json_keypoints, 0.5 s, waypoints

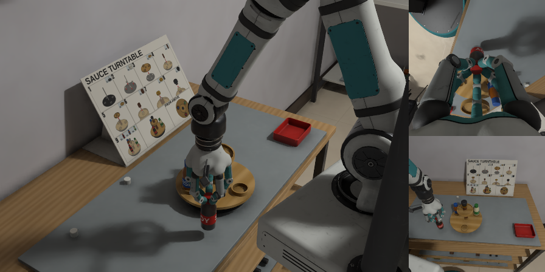R 408 98 146, 0 -1 -100, 97 -22 0, 19, tips 0 -19 146, 17 -6 146, 10 14 146, -10 14 146, -17 -6 146. Base. Camera -256 758 931, 60 -58 -55, -69 -72 0
{"arm": {"points": [408.7, 99.2, 266.0, 389.3, 102.5, 146.0, 427.4, 93.8, 146.0], "thumb": [0.0, -18.5, 146.1], "index": [16.8, -5.6, 145.9], "middle": [9.8, 13.7, 146.2], "ring": [-9.8, 14.1, 146.3], "little": [-17.5, -5.5, 146.1]}, "base": [0.0, 0.0, 0.000]}

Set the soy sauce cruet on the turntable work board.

{"arm": {"points": [409.9, 108.9, 232.8, 397.7, 112.4, 112.9, 422.0, 105.1, 112.8], "thumb": [0.0, -17.1, 145.1], "index": [14.8, -4.6, 144.4], "middle": [8.3, 11.2, 144.8], "ring": [-8.3, 12.1, 144.9], "little": [-15.0, -4.6, 144.6]}, "base": [-0.1, -0.2, 0.000]}
